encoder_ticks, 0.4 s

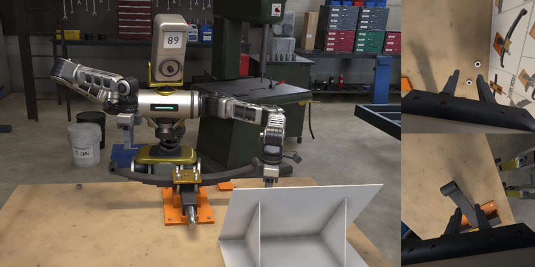R joints 131 31 -111 104 -57 84 164, 395 -107 233, 0 0 -100, -99 16 0, 30. L joints 93 48 -87 63 -90 96 -85, 544 371 119, -1 0 -100, 98 -18 -1, 40. Torso joints 388. Base. Camera 1661 92 720, -94 4 -33, 3 100 3
3534,2400,781,3228,1404,3009,3909,30,3102,2591,1055,2769,1021,3135,1083,40,388,0,0,2048

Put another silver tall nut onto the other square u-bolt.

3534,2400,782,3229,1405,3009,3909,30,3039,2506,1050,2622,1001,3059,1373,40,388,0,0,2048
